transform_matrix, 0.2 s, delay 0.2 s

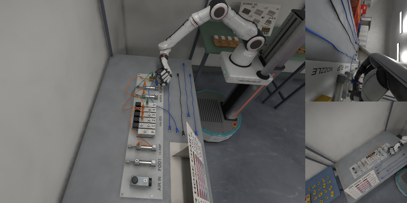R 701 234 72, 57 63 -52, -71 70 7, 0, tips 23 51 155, 26 78 158, 9 64 89, -15 61 80, -32 59 72. Base. Camera 741 1010 903, -2 -60 -80, -100 -5 6
matrix: -0.413 -0.710 0.570 0.701 -0.328 0.700 0.634 0.234 -0.849 0.075 -0.522 0.072; gripper: 0.000; thumb: 0.023 0.051 0.155; index: 0.026 0.078 0.158; middle: 0.009 0.064 0.089; ring: -0.015 0.061 0.080; little: -0.032 0.059 0.072
base: 0.000 0.000 0.000

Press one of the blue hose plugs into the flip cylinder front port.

matrix: -0.418 -0.710 0.567 0.698 -0.330 0.700 0.633 0.232 -0.846 0.077 -0.527 0.056; thumb: 0.028 0.076 0.141; index: 0.031 0.052 0.140; ring: -0.015 0.061 0.079; little: -0.031 0.059 0.073
